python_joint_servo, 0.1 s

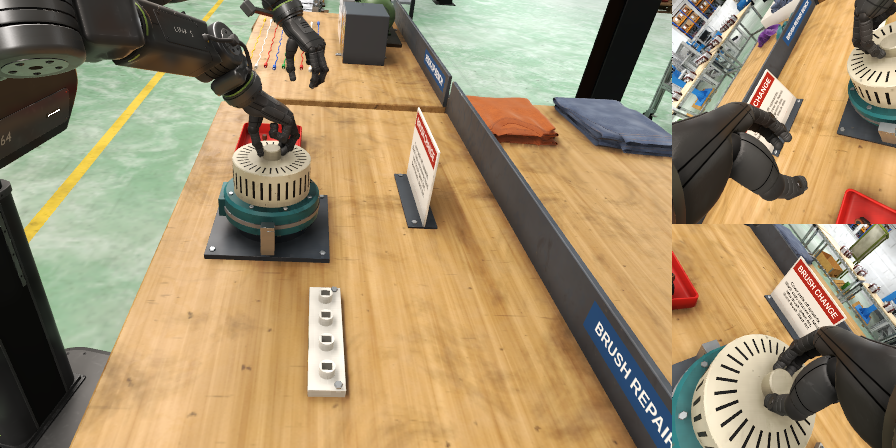R joints 116 8 -112 98 79 -47 65, 496 114 1044, -1 1 -100, 82 58 0, 24, tips 12 20 104, 20 56 105, 5 58 104, -8 36 47, -19 35 43. L joints 132 77 -120 110 96 -60 10, 498 331 1103, 0 0 -100, -93 38 0, 40, tips 13 -13 104, 20 -66 105, 5 -66 105, -9 -34 55, -18 -33 49. Torso joints 728. Base. Camera 732 -655 1435, -12 82 -56, 98 19 7
right.servo_j([2.020, 0.132, -1.963, 1.705, 1.384, -0.824, 1.127])
right.gripper.move(0.024)
right.move_thumb(0.012, 0.020, 0.104)
right.move_index(0.020, 0.056, 0.105)
right.move_middle(0.005, 0.058, 0.104)
right.move_ring(-0.008, 0.036, 0.047)
right.move_little(-0.019, 0.035, 0.043)
left.servo_j([2.303, 1.340, -2.102, 1.918, 1.670, -1.056, 0.183])
left.gripper.move(0.040)
left.move_thumb(0.013, -0.013, 0.104)
left.move_index(0.020, -0.066, 0.105)
left.move_middle(0.005, -0.066, 0.105)
left.move_ring(-0.009, -0.034, 0.055)
left.move_little(-0.018, -0.033, 0.049)
torso.move(0.728)
base.move(0.000, 0.000, 0.000)

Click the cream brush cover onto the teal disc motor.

right.servo_j([1.995, 0.123, -1.979, 1.700, 1.353, -0.811, 1.147])
right.gripper.move(0.009)
right.move_thumb(0.015, 0.046, 0.096)
right.move_index(0.018, 0.043, 0.101)
right.move_middle(0.005, 0.047, 0.100)
right.move_little(-0.018, 0.035, 0.043)
left.servo_j([2.300, 1.337, -2.104, 1.913, 1.670, -1.053, 0.185])
left.move_thumb(0.012, -0.013, 0.104)
left.move_index(0.019, -0.067, 0.105)
